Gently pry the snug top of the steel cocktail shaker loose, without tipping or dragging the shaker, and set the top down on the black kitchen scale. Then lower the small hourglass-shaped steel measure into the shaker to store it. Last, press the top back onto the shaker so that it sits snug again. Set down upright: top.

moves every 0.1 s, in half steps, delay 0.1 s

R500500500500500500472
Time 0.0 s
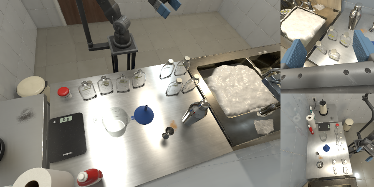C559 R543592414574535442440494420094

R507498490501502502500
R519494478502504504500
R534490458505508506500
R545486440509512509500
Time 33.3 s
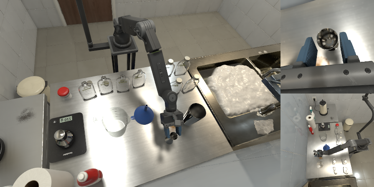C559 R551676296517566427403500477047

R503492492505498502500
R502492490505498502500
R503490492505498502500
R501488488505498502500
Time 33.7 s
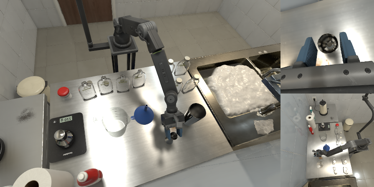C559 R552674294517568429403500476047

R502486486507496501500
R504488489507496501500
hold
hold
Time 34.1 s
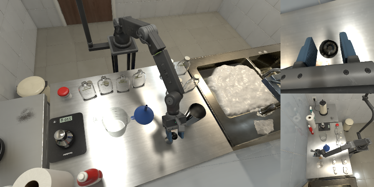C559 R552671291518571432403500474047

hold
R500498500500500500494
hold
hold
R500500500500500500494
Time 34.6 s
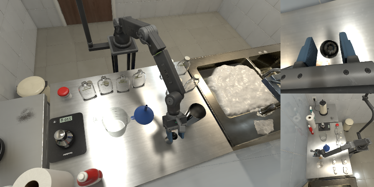C559 R552671291518572433403500474042

hold
R500500500500500500494
hold
R500500500500500500494
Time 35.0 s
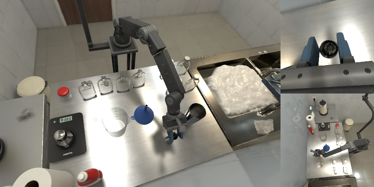C559 R552671291518572433403500474037

R500498500
R500480500
R501458502
R499430513
R499412527500498500500
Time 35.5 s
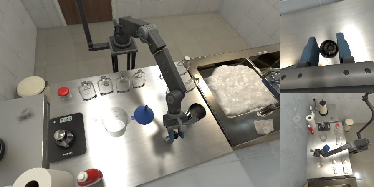C559 R552667291518572433403500474037

R503400536500494500500
R508400542500494500500
R515402548500492500500
R525408555501488502500
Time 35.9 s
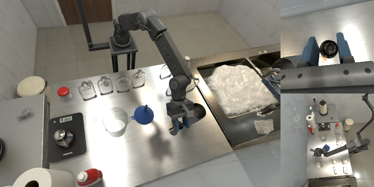C559 R553650297520572433404500472037

R541422563501482502500
R557440569500478500500
R566464569500476500500
R568486564502478499500
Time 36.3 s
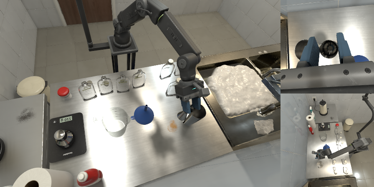C559 R561630311528572436408500460037

R554504548502482499500
R537512529500488500500
R519510513500494500500
R506504504
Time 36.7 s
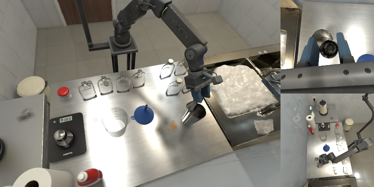C559 R573630322536572441415500448037

hold
hold
R515506495
R533512490
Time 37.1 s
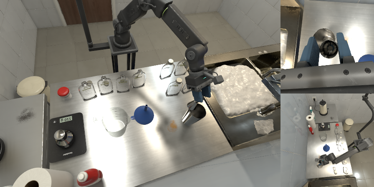C559 R574630322536572441415500447037

R544526487
R545538484
R531552491
R512560497
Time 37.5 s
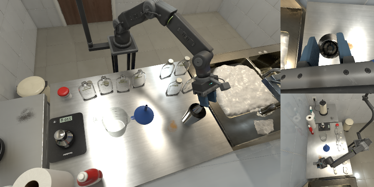C559 R583637319536572441415500447037

R502566499
R499566498
R499562498
R500558500
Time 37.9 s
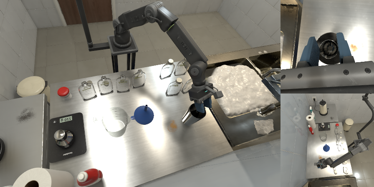C559 R583650319536572441415500447037

R500546500
R500536500
R500528500
R500524500
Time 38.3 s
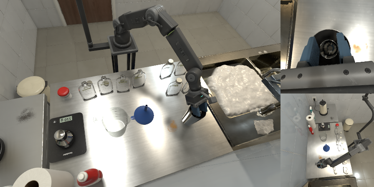C559 R583660319536572441415500447037

R500514500
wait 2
R500498500500500500510
R500496500500500500503
hold
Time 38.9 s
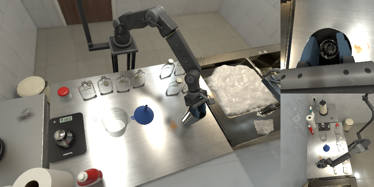C559 R583662319536572441415500447037

R500496500
hold
hold
hold
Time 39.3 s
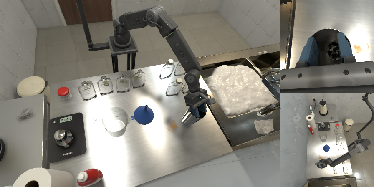C559 R583661319536572441415500447040

R500498500
R500484500
R498466501
R493450499
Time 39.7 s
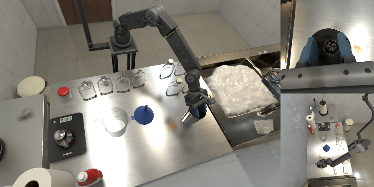C559 R583660319536572441415500448040

R488442499
R488448497
R490462498
R493482499
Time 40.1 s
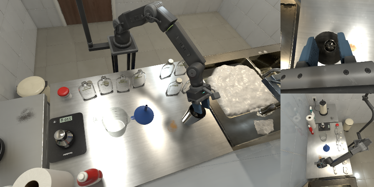C559 R581649319537572441415500447040

R496494500
hold
hold
R482498490500502500526
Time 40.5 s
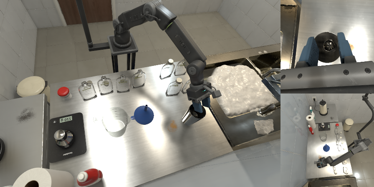C559 R580647319536572441415500447040

R461494480500506500500
R434490470500512500500
R415490468500516500500
R401490466500518500500
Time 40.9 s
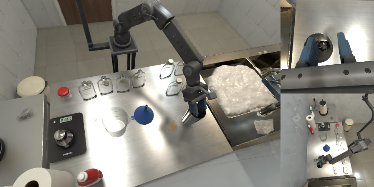C559 R573646315534572439413500451043

R395488466500518500500
R393490467500518500500
R392490470498518501500
R391492472498520501500
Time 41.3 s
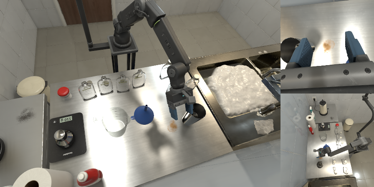C559 R551643308526572436407500463066

R390492475500520500500
R391492477500518500500
R391492477500518500500
R392496479500520500500
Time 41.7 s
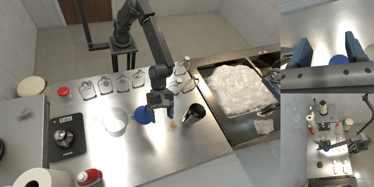C559 R527641302517572432403500476066

R390496479500520500500
R389498482498520501500
R390502484498520501500
R389506488500518500500
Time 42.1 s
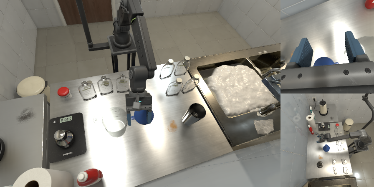C559 R504641298507571430400500490066

R388510491500518500500
R389514493500520500500
R390518495500520500500
R389522497500518500500
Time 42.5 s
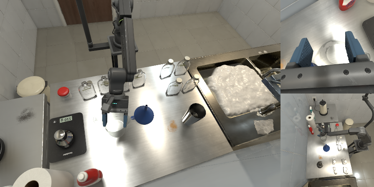C559 R480643296497571430400500504066

R391524501501518502500
R392526503499518503500
R392528505498518501500
R394534508500518500500
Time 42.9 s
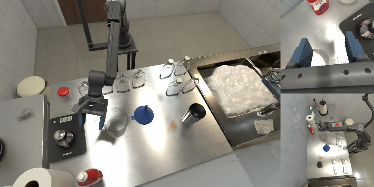C559 R457648296488571431402500518066

R397536509500518500500
R402536511500518500500
R411534512500516500500
R432528511500512500500
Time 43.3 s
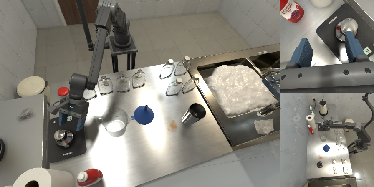C559 R435655298479571433405500530066

R455518507498508501500
R477508504
hold
hold
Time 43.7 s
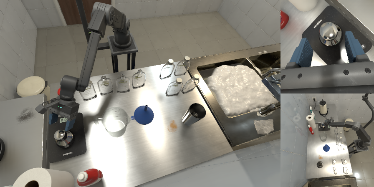C559 R424660300475571434407500536066

hold
R496514486
R490530472
R485544461
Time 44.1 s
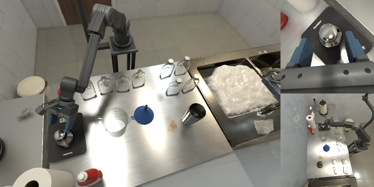C559 R424660299474570434407500536066

R483544457
R486538465
R491526475
R496514486
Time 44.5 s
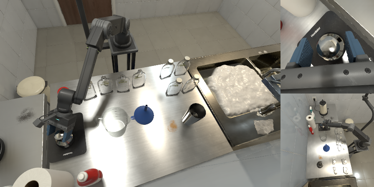C559 R421669291474571434407500536066

hold
R500500500
hold
R500500500500500500460
R500500500500500500460
R500500500500500500460
hold
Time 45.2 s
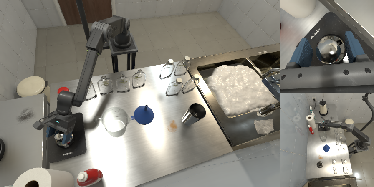C559 R420671289474571434407500536066

hold
R500500500500500500460
R500500500500500500460
R500500500500500500490
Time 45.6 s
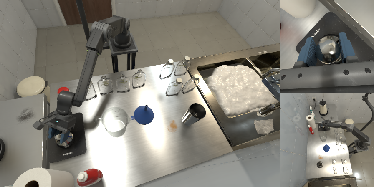C559 R420671289474571434407500536045

R500496500500500500490
R502478499500500500490
R505456502
R524430509500496500500
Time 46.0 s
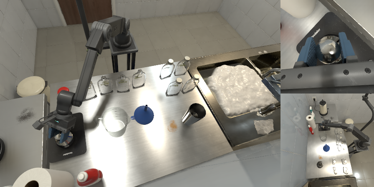C559 R420670289474571434407500536044

R544416515500494500500
R558408518500492500500
R565410519502490499500
R573412520502488499500
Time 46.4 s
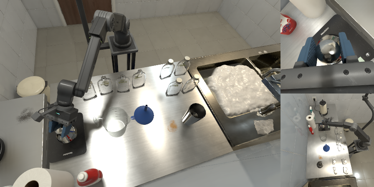C559 R428653292477570433405500533044

R580418521500488500500
R586426521500486500500
R591434518500484500500
R598442517500484500500
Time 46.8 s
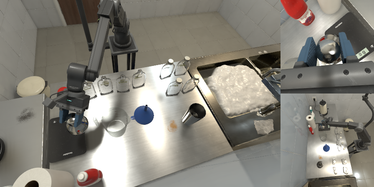C559 R445636296483571431403500524044

R602450518500484500500
R609462517500482500500
R612472515500480500500
R613484513500480500500
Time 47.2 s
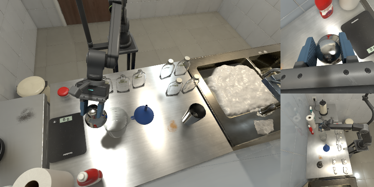C559 R467625300492571430401500512044

R615490512500480500500
R615500512500480500500
R615506512500478500500
R615512512499478498500
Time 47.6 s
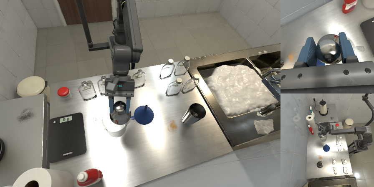C559 R491623302502571429400499497044

R616514514499480498500
R616514514500480500500
R615514516500478500500
R613514522502478499500
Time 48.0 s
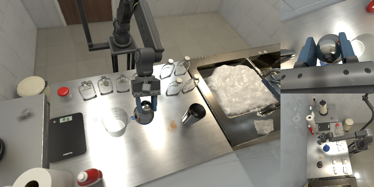C559 R516625305513570430402500482044

R613516526502480499500
R613514528500480500500
R612514531500478500500
R610514536500478500500
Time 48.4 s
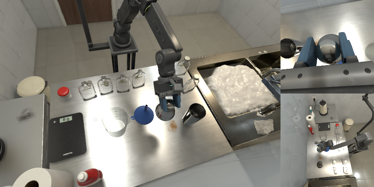C559 R540629310523571433406500467044

R608512539500480500500
R600512543499480498500
R590512545499480498500
R569508537500486500500
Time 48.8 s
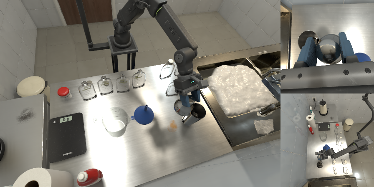C559 R563632318533571438412500453044

R546504525500490500500
R522502514
hold
hold
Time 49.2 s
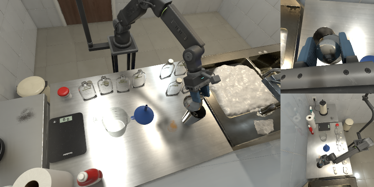C559 R573633324538570440416500446044

hold
hold
R514504492
R529508482500498500500
R542514477500496500500
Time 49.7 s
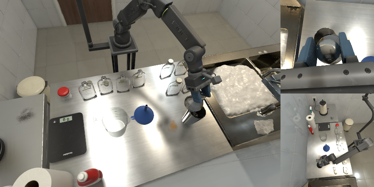C559 R576634323538571440416500446044

R546516475500496500500
R534522483
R516524491
R504518498
